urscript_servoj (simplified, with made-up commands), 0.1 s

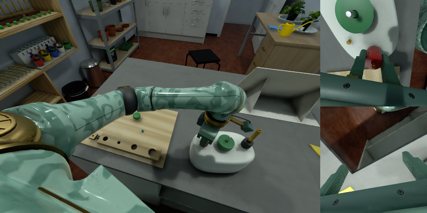R joints 87 78 -90 144 -132 104 -146, 305 -290 189, 0 0 -100, 0 100 0, 110. L joints 65 18 -66 103 112 -136 -147, 438 53 149, 0 0 -100, -100 2 0, 29. Torso joints 313. Base. Head 35 47. Camera 141 45 598, 56 39 -74, 57 -82 0
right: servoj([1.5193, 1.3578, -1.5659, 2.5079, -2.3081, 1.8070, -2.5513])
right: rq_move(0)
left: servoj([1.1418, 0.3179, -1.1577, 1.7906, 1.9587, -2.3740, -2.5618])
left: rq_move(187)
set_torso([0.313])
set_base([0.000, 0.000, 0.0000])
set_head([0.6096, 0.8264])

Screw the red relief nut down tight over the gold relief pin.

left: servoj([1.1458, 0.3156, -1.1642, 1.7937, 1.9568, -2.3767, -2.5535])
left: rq_move(153)
